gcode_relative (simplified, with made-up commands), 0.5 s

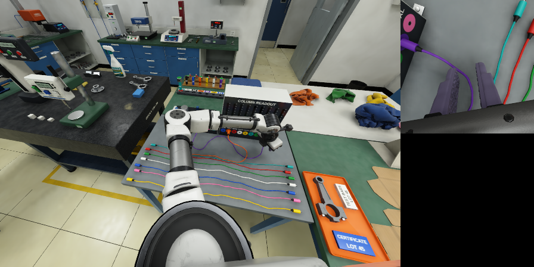R 642 -401 107, 14 -39 -91, -95 -32 -1, 24. Base. Camera 249 -6 678, 67 -5 -74, -8 -100 0

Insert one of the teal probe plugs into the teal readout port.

G91 G1 X-50.0 Y-71.7 Z-10.7 A0.0 B-0.1 C-20.4 S23.6
